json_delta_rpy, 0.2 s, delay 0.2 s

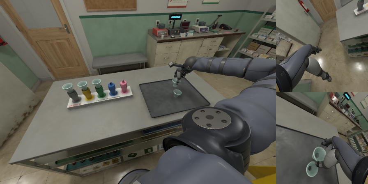R 365 -653 129, 0 -1 -100, 64 -77 1, 52, tips 15 11 125, 24 79 125, 6 78 125, -9 41 61, -21 40 55. L 349 506 295, 0 0 -100, -100 0 0, 96, tips 15 12 123, 21 -106 124, 4 -106 125, -13 -107 122, -28 -104 102. Base. Head -41 45. Camera 112 -53 579, 54 -46 -70, -65 -76 0

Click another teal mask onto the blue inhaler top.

{"right": {"position": {"x": 28.2, "y": 38.3, "z": 10.7}, "rotation": {"roll": 0.1, "pitch": 0.2, "yaw": 2.2}, "grip": 0.39}}
